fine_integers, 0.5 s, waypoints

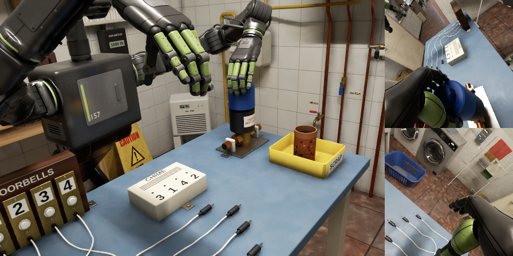R 578 -202 322, 0 0 -100, 100 0 0, 96, tips 15 -12 123, 21 106 124, 4 106 125, -13 107 122, -28 104 102. L 457 224 194, 1 0 -100, -7 100 0, 76, tips 14 -5 124, 21 -96 125, 3 -96 125, -13 -89 122, -27 -88 109. Base. Camera 888 -551 430, -58 72 -38, 80 60 -9
57786,-20228,32166,-22196,-22204,42,9600,1495,-1205,12306,2112,10565,12424,395,10633,12532,-1254,10668,12163,-2815,10436,10223,45708,22394,19355,-1160,31330,-43,7584,1389,-492,12434,2101,-9573,12501,334,-9578,12529,-1273,-8874,12202,-2749,-8843,10947,0,0,0

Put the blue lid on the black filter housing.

57739,-20131,32199,-22199,-22211,54,9600,1492,-1200,12307,2113,10562,12425,393,10631,12533,-1256,10666,12164,-2816,10434,10224,45550,22561,19482,-1208,31424,-72,9600,1491,1023,12386,2104,-10410,12448,440,-10647,12532,-1220,-10562,12118,-2743,-10147,10409,2,4,1
